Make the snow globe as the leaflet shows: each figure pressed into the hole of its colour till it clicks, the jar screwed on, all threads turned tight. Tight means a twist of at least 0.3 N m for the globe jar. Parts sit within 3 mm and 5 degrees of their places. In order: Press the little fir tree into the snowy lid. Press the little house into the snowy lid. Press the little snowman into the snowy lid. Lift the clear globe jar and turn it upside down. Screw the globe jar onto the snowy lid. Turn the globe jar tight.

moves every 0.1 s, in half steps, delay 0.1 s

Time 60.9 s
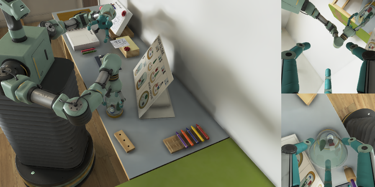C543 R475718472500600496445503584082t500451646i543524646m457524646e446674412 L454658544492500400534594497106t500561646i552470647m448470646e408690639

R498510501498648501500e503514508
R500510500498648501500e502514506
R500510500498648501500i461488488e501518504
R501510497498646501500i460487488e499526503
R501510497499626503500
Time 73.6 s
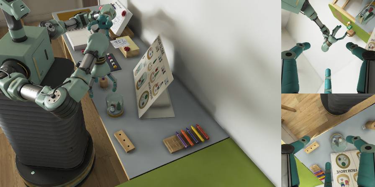C543 R462685459497600499557503582106t500439646i553530646m447530646e437651399 L454658544492500400534594497106t500561646i552470647m448470646e408690640

hold
hold
hold
hold
hold
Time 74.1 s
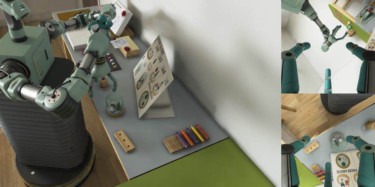C543 R462685459497600499557503582106t500439646i553530646m447530646e437651399 L454658544492500400534594497106t500561646i552470647m448470646e408690640

done
